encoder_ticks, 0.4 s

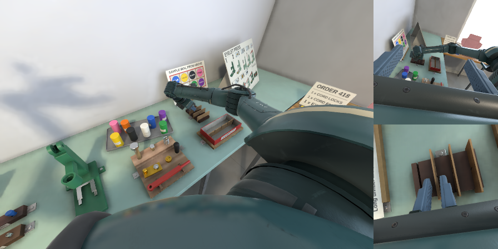R joints 66 39 -75 64 39 -97 -66, 563 -436 51, 1 -62 -79, -100 0 -1, 16. L joints 69 36 -23 80 -51 82 -38, 500 149 480, -2 -100 -7, -100 2 7, 110. Torso joints 443. Base. Head -36 45. Camera 95 -48 516, 57 -42 -70, -59 -81 0
2801,2493,1195,2779,2488,941,1298,16,2833,2461,1791,2964,1466,2979,1612,110,443,0,0,2048,1635,2557

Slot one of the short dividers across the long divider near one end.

2800,2488,1176,2767,2496,960,1308,16,2832,2461,1791,2964,1466,2979,1611,110,443,0,0,2048,1636,2557
